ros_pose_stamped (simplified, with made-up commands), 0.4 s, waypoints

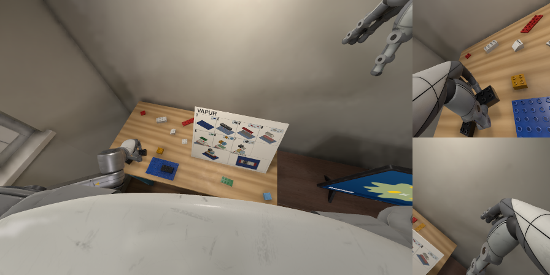R 510 -319 575, -1 -1 -100, 100 0 -1, 104, tips 9 -10 133, 25 112 135, 7 113 135, -11 113 131. L 399 389 67, 1 1 -100, -97 -26 -1, 14, tips 16 -28 122, 18 -70 123, 7 -48 68, -11 -46 60. Base. Head 6 60. Camera 149 7 765, 48 5 -88, 10 -100 0
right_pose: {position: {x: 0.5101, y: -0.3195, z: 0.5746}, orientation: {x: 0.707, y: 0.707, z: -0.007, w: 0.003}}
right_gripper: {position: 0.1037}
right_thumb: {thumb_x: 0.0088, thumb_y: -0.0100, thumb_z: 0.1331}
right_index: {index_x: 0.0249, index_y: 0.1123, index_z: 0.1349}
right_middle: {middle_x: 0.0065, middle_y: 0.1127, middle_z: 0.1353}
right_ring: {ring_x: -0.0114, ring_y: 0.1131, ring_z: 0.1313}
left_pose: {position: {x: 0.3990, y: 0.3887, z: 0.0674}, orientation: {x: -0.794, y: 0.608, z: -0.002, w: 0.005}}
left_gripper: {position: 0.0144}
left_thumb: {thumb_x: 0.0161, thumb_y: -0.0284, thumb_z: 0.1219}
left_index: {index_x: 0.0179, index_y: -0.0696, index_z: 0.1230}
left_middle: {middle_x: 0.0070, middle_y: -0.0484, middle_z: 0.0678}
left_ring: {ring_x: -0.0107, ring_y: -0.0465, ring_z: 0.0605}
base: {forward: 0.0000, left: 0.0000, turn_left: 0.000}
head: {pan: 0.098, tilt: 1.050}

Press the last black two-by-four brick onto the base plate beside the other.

right_pose: {position: {x: 0.5098, y: -0.3192, z: 0.5746}, orientation: {x: 0.707, y: 0.707, z: -0.007, w: 0.003}}
left_pose: {position: {x: 0.3633, y: 0.3235, z: 0.0621}, orientation: {x: -0.673, y: 0.740, z: -0.003, w: 0.000}}
left_gripper: {position: 0.0002}
left_thumb: {thumb_x: 0.0191, thumb_y: -0.0573, thumb_z: 0.1106}
left_index: {index_x: 0.0240, index_y: -0.0428, index_z: 0.1086}
left_middle: {middle_x: 0.0070, middle_y: -0.0479, middle_z: 0.0682}
left_ring: {ring_x: -0.0107, ring_y: -0.0458, ring_z: 0.0608}
base: {forward: 0.0000, left: 0.0001, turn_left: 0.000}
